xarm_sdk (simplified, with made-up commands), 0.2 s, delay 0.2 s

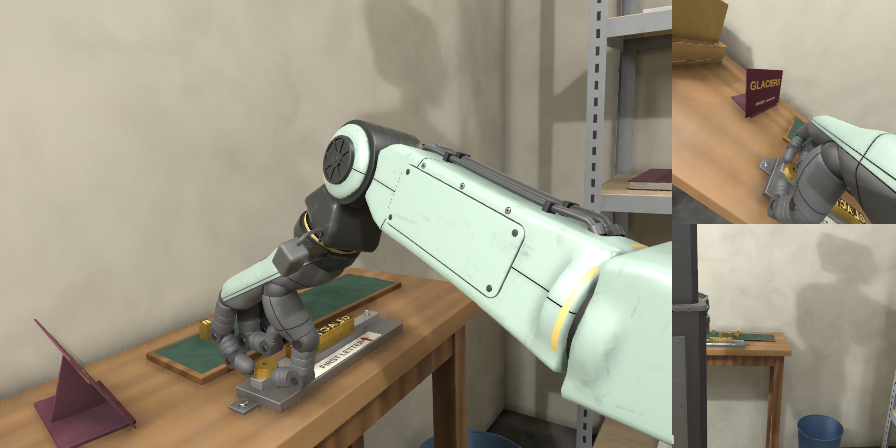R 426 -186 22, 5 -1 -100, 96 -26 5, 13, tips 22 33 129, 26 79 129, 8 52 89, -13 49 80. Base. Camera 153 254 285, 38 -91 -19, -93 -37 -6
arm.set_servo_cartesian([426.2, -185.6, 21.9, 177.0, -0.1, 74.7])
arm.set_gripper_position(96)
arm.move_thumb(22.4, 33.2, 128.6)
arm.move_index(25.8, 78.7, 129.3)
arm.move_middle(8.2, 52.1, 89.1)
arm.move_ring(-13.4, 48.8, 79.5)
base.move(0.0, 0.0, 0.0)

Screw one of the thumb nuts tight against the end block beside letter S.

arm.set_servo_cartesian([425.7, -204.3, 21.1, 177.0, 0.0, 73.1])
arm.set_gripper_position(110)
arm.move_thumb(22.4, 32.7, 128.8)
arm.move_index(19.3, 82.8, 132.5)
arm.move_middle(8.2, 52.1, 88.4)
arm.move_ring(-13.4, 48.8, 79.6)
base.move(-0.1, 0.0, -0.1)
